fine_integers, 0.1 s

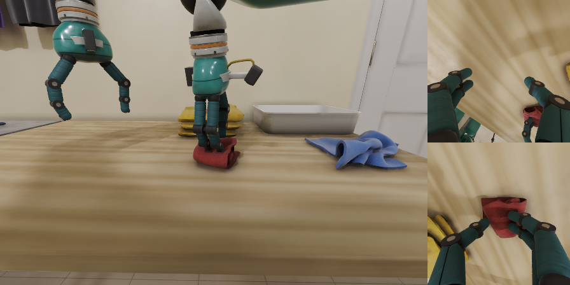R 536 -8 829, 20 -9 -97, -91 35 -22, 32, tips 0 -25 146, 12 24 147, -12 24 147. L 561 237 883, 0 -1 -100, 72 -69 1, 91, tips 0 54 146, 12 -54 147, -12 -54 147. Base. Head 0 17. Camera 185 0 927, 96 0 -30, 0 -100 0
53589,-766,82873,-17061,24835,-2937,3197,0,-2511,14580,1152,2386,14700,-1151,2406,14685,56141,23651,88313,28817,12243,-18,9092,0,5432,14595,1152,-5369,14685,-1152,-5370,14700,0,0,0,0,3004

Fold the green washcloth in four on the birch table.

53590,-768,82972,-17093,24815,-2912,3210,0,-2524,14578,1152,2342,14694,-1151,2306,14685,56146,23651,88312,28817,12243,-18,9148,0,5457,14591,1151,-5373,14680,-1152,-5374,14695,9,0,0,0,2995
